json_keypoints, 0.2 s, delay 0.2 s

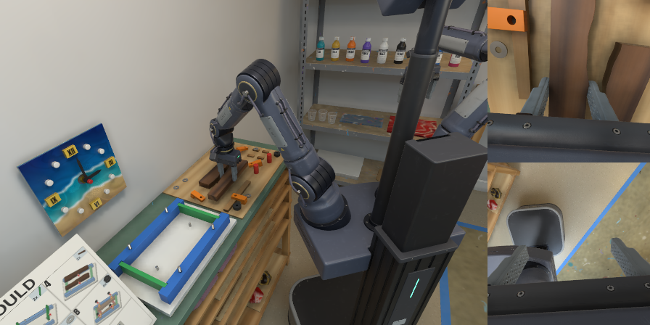R 313 -317 1135, 0 0 -100, 0 -100 0, 110. L 326 436 913, -1 0 -100, 63 77 0, 48. Base. Camera -591 507 1591, 82 -12 -56, -20 -98 -7
{"right": {"points": [313.4, -316.9, 1255.4, 313.1, -251.9, 1135.4, 313.1, -381.9, 1135.4]}, "left": {"points": [327.1, 435.6, 1032.7, 348.1, 462.2, 912.6, 304.9, 409.3, 912.8]}, "base": [0.0, 0.0, 0.000]}

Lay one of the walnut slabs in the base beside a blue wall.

{"right": {"points": [312.5, -317.3, 1255.5, 312.4, -252.2, 1135.5, 312.4, -382.2, 1135.4]}, "left": {"points": [258.6, 478.3, 1074.3, 276.3, 501.0, 954.2, 239.4, 455.8, 954.4]}}
